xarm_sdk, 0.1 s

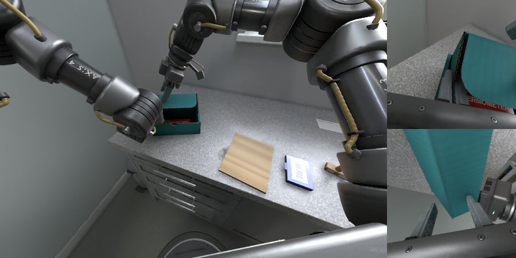R 589 37 178, 12 47 -87, -99 0 -13, 56. L 589 99 92, 89 -2 -46, -1 -100 2, 2. Base. Head -8 44. Camera 131 -12 424, 71 -10 -70, -14 -99 0
right.set_servo_cartesian([589.0, 37.3, 178.5, -171.5, 27.8, -86.1])
right.set_gripper_position(435)
left.set_servo_cartesian([588.8, 98.7, 92.1, 177.0, -62.4, 1.9])
left.set_gripper_position(18)
base.move(0.0, 0.0, 0.0)
head.move(-8.1, 44.1)

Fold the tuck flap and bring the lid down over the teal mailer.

right.set_servo_cartesian([588.7, 43.6, 186.4, -175.5, 28.0, -88.5])
right.set_gripper_position(434)
left.set_servo_cartesian([589.6, 97.8, 92.1, 179.9, -62.3, -0.5])
left.set_gripper_position(0)
